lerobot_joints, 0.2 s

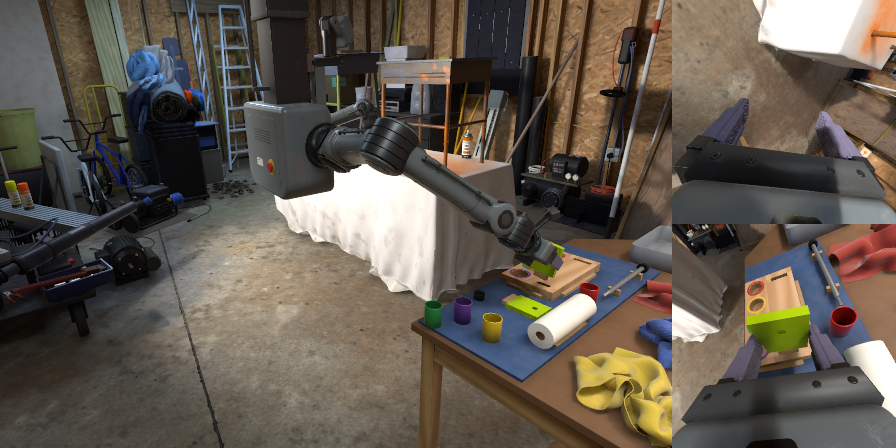R joints 52 113 -90 101 2 19 -86, 403 -647 124, 80 13 -58, 7 -99 -13, 65. L joints 73 47 -57 94 -84 -36 43, 640 301 195, 58 5 -81, 80 14 59, 94. Torso joints 311. Base. Camera -555 -1250 613, 46 81 -35, 86 -51 -4
{"right_j1.pos": 52.0, "right_j2.pos": 112.7, "right_j3.pos": -89.8, "right_j4.pos": 101.2, "right_j5.pos": 2.0, "right_j6.pos": 19.0, "right_j7.pos": -86.0, "right_grip.pos": 69, "left_j1.pos": 72.9, "left_j2.pos": 47.4, "left_j3.pos": -56.7, "left_j4.pos": 94.4, "left_j5.pos": -84.0, "left_j6.pos": -35.9, "left_j7.pos": 43.3, "left_grip.pos": 100, "t1.pos": 310.6, "forward.pos": 0.0, "left.pos": 0.0, "turn_left.pos": 0.0}

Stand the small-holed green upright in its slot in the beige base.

{"right_j1.pos": 51.7, "right_j2.pos": 111.2, "right_j3.pos": -92.1, "right_j4.pos": 101.5, "right_j5.pos": 7.1, "right_j6.pos": 15.2, "right_j7.pos": -91.2, "right_grip.pos": 58, "left_j1.pos": 72.9, "left_j2.pos": 47.4, "left_j3.pos": -56.7, "left_j4.pos": 94.4, "left_j5.pos": -84.0, "left_j6.pos": -35.9, "left_j7.pos": 43.3, "left_grip.pos": 100, "t1.pos": 310.7, "forward.pos": -0.1, "left.pos": -0.1, "turn_left.pos": 0.0}
